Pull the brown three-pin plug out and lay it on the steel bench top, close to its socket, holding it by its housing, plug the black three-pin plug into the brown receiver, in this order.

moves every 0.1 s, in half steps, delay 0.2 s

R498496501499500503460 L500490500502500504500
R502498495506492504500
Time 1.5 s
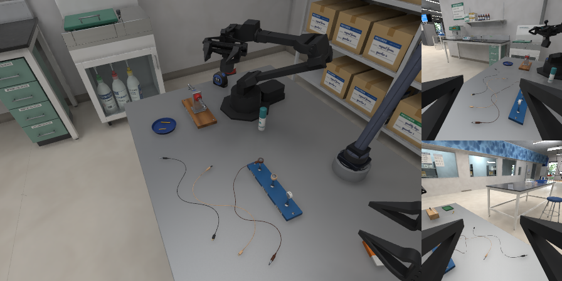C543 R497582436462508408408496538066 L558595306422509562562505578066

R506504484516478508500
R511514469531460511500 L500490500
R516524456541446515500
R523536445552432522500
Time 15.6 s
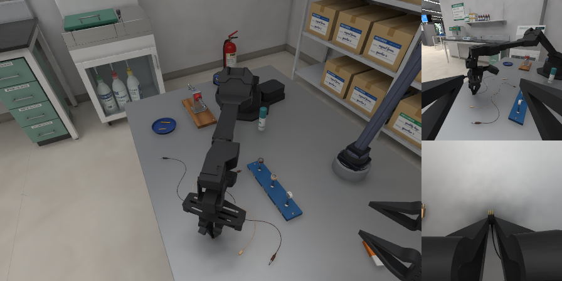C543 R494653328497599489409502541006 L558595306422509562562505578066

R526358532487614484500
R533382543488630481500
R533404549490636480500
R535420553490638480500
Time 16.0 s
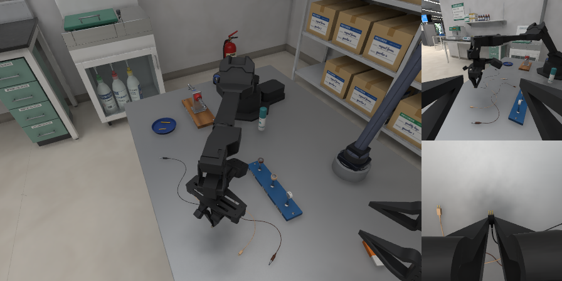C543 R496642331498599489429506570006 L558595306422509562562505578066

R533432553492638482500
R532440552492638482500
R532448552495640483500
R532454550496640484500
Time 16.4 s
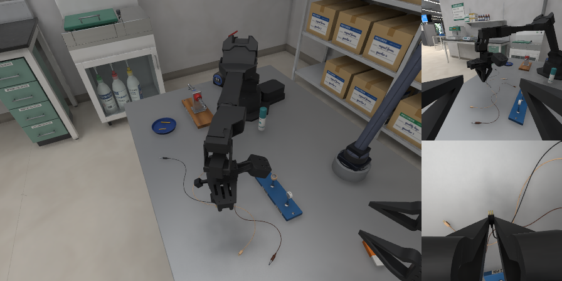C543 R501636340500600491499509600006 L558595306422509562562505578066

R532458550496640484500
R532460550496640486500
R532462552496640486500
R533464553498640486500
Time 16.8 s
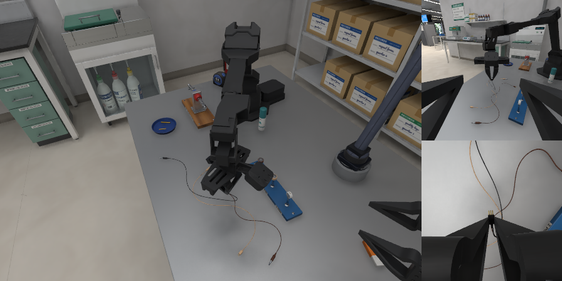C543 R505636348502600494570503571006 L558595306422509562562505578066

R534466555499640487500
R532468556502640488500
R533470558502638488500
R534472560502632490500
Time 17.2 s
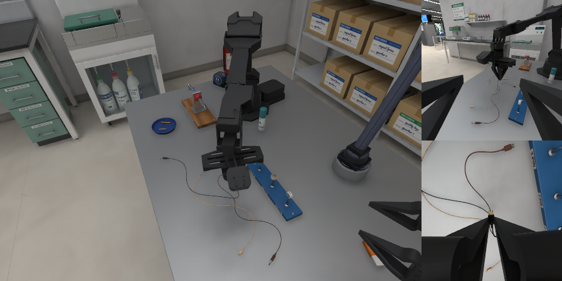C543 R510636357505600495600495500006 L558595306422509562562505578066

R537474558501622491500
R540476555501606493500
R546478548498580496500
R551482539497554497500
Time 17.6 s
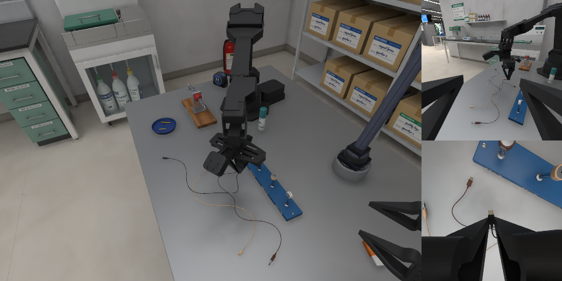C543 R515637367507600498573494431006 L558595306422509562562505578066

R549484529495530498500
R541484520
hold
R516476502
